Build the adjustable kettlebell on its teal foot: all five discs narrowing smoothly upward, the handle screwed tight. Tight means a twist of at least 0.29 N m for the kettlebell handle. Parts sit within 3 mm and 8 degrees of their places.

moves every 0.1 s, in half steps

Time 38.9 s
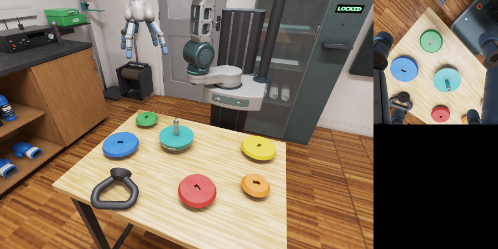C535 R455550449500600500593500464160t500407658i593500658m500593658r407500658e514500489

hold
B505500500
B518500500
B533500499
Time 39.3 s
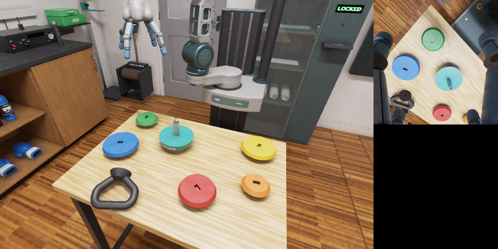C535 R454550445500600500593500464160t500407658i593500658m500593658r407500658e513500486

B540500499
B536500499
B524500499
hold
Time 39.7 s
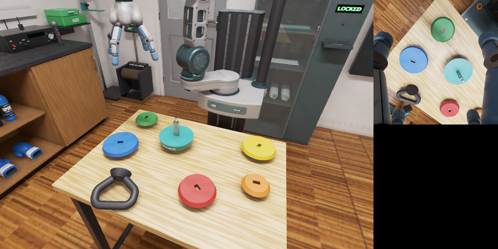C535 R448550432500600500593500463160t500407658i593500658m500593658r407500658e507500472

hold
hold
hold
hold
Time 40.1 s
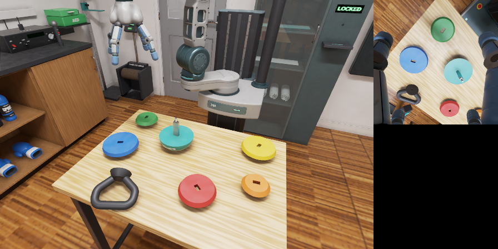C535 R448550432500600500593500463160t500407658i593500658m500593658r407500658e507500472

hold
R505522491
R510548481500498500500
R513568474
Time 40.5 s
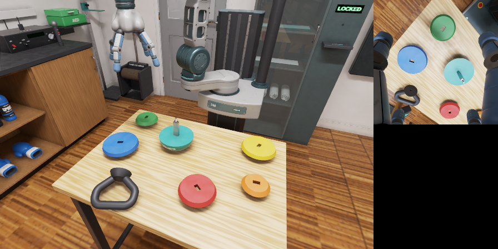C535 R450557430500600500593500464160t500407658i593500658m500593658r407500658e508500472

R515578472500498500500
R517584470500496500500
R519584470
R519582470
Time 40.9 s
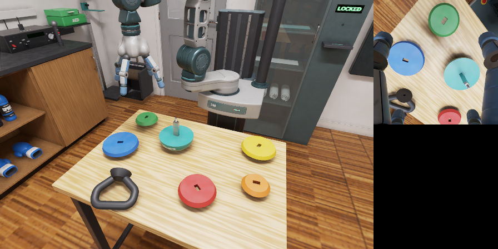C535 R453575423500600501594500466160t500407658i593500658m500593658r407500658e508500470

R517580470498496502500
R513568474
R512552481
R507528489
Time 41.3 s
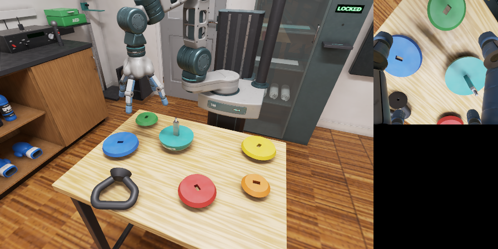C535 R456588418500600500595500467160t500407658i593500658m500593658r407500658e505500466

R502510498
hold
hold
R485518490t500505500i495500500m500495500r505500500
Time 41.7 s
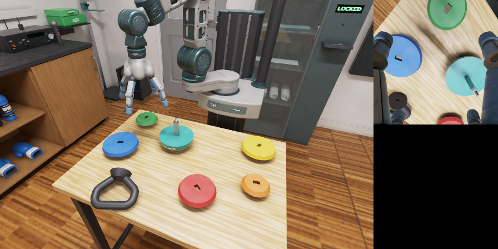C535 R456589418499600500595500467160t500407658i593500658m500593658r407500658e505500466

R470538479
R455554473t500505500
R450560469500500500500t500504500i496500500m500496500r504500500
R446566467t500504501i494500502m500494502r506500502
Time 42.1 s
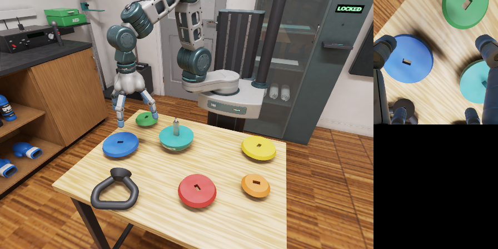C535 R446601412501600500595500467154t500414658i587500658m500587658r413500658e495501456

R444568466t500513503i479500504m500479504r521500504
R446568465t500504501i493500502m500493502r507500502
R448564467t500512502i482500503m500482503r518500503
R455554471t500493498i510500497m500510497r490500497
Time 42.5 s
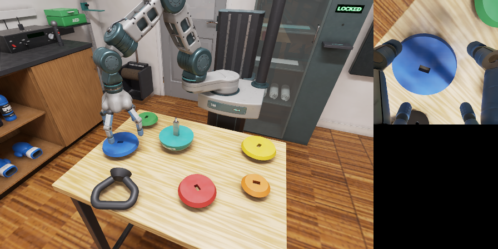C535 R435615405501600501595499467130t500423660i573500661m500572661r428500661e481508444

R465542478
R481524488
hold
hold
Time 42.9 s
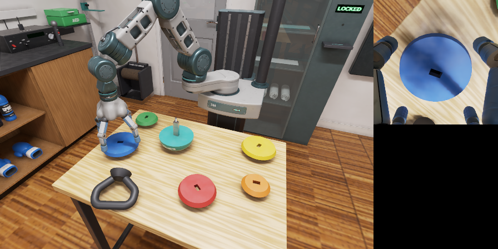C535 R431620403500600500595500467151t500415658i584500658m500584658r416500658e476512440

hold
R500518500
R500538500
R500546500
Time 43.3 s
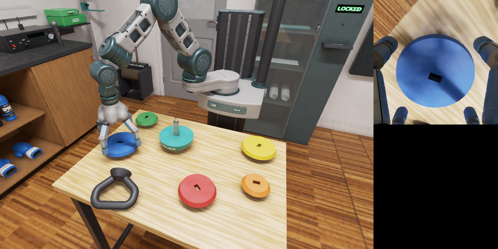C535 R431625403500600500595500467151t500415658i585500658m500585658r415500658e474513439

R500542500
R500534502
R500526502
R500514500
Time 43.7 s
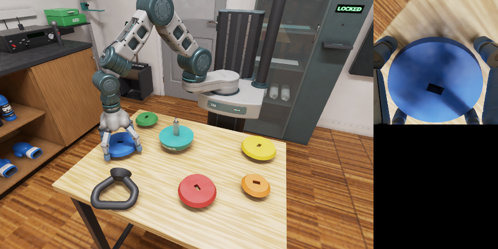C535 R432632403500600500595500467151t500415658i585500658m500585658r415500658e471516437

hold
hold
Rt500505500i495500500m500495500r505500500
Rt500511500i489500500m500489500r511500500
hold
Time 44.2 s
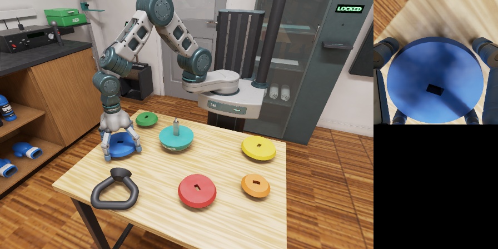C535 R432632403500600500595500467142t500419658i581500658m500581658r419500658e471516436

Rt500507500i490500500m500494500r498500500
Rt500509502i486500503m500485503r516500503
Rt500521502i468500502m500466502r535500502
Rt500531501i453500498m500451498r551500497
Rt500531501r550500498
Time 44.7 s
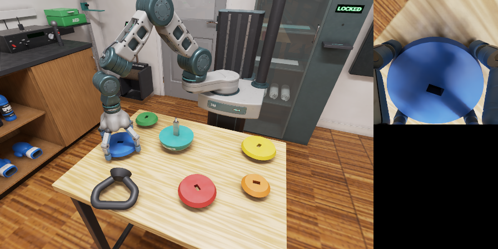C535 R431632403500600500594500467137t500422658i577500658m500578658r421500658e471516436

hold
hold
R504480502500502500500
R512460503500506500500
R526438503498510502500
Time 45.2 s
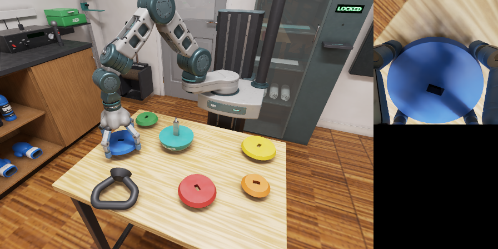C535 R433628403500600500593500464137t500422658i577500658m500578658r421500658e473515437

R545416507500516500500
R557412510500520500500
R566418511500522500500
R574426514500522500500
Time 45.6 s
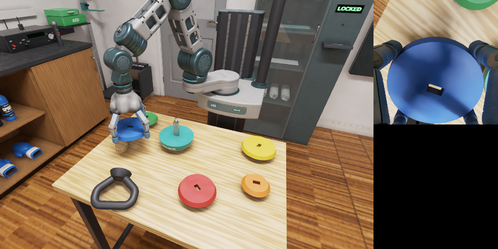C535 R446612406499600500587500450137t500422658i577500658m500578658r421500658e486505445

R576428514500522500500
R584438515500520498500
R588450515502520498500
R594466516502522498500
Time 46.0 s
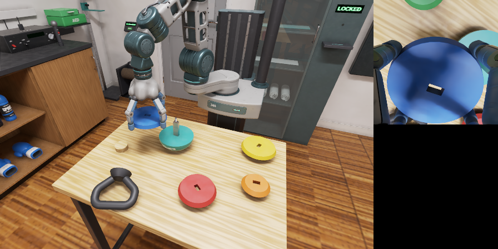C535 R464602409499600500578500437137t500422658i577500658m500578658r421500658e503500455

R594478516500522500500
R592488518500520498500
R582496515500518498500
R566500511502514498500
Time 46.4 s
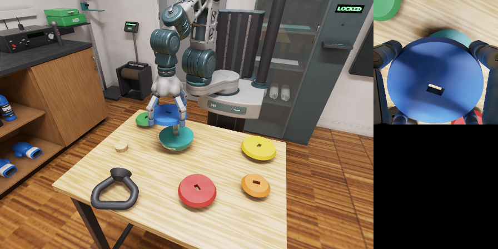C535 R482602412499600500567500426137t500422658i577500658m500578658r421500658e516500465

R549500507502510498500e493504531
R526496503500506498500e477502527
R509494505
Rm499452498r548500498
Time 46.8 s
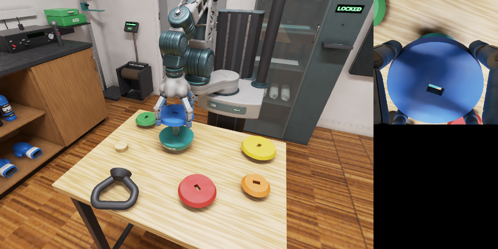C535 R488603413500600500564500423137t500422658i577500658m500578658r421500658e515501469

Rm499452498
R498492500m499452498
R498504500m499452498e485498496
R500516498m499452497e473496489
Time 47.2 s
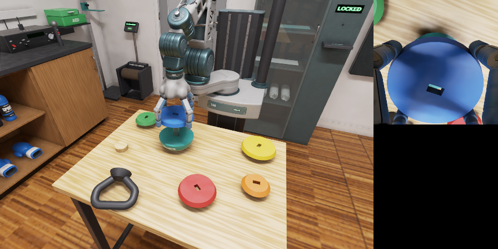C535 R487605413500600500565500424137t500422658i577500658m500578658r421500658e513500468

R498518498m499452497e471498489
R498516500m498452497e477500490
R500512500m498452497e481500492
R502508502t500531501m498452498e487500493
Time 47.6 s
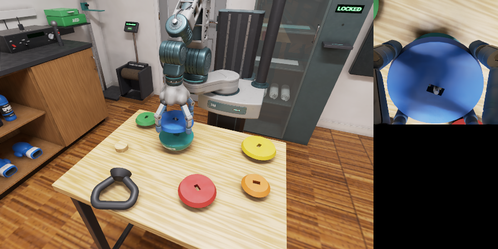C535 R487610412501600500565500424137t500422658i577500658m500578658r421500658e508500465

R500502502m498452497e494502499
Rm498452497
Rm498452497
Rm498452497
R498494502i454501497m498452497
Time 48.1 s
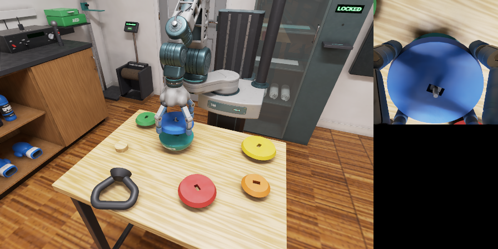C535 R487611412500600500565500424137t500422658i577500658m500578658r421500658e507500464

R498510502i454501497m498452497r548501497e487502489
R498530502i454501497m498452497r548501497e477504474
R498542500i454501498m498452498r548501498e474506463
R498542502e476510462
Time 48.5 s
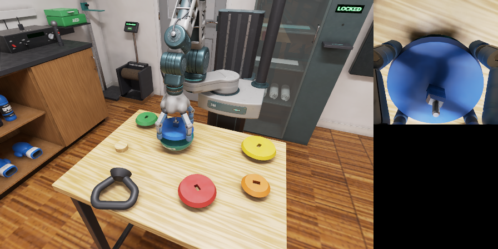C535 R487620412500600500565500424137t500422658i577500658m500578658r421500658e503500459

R498534502e481512468
R498524502e487512475
R498510502e493508489
Re496504500
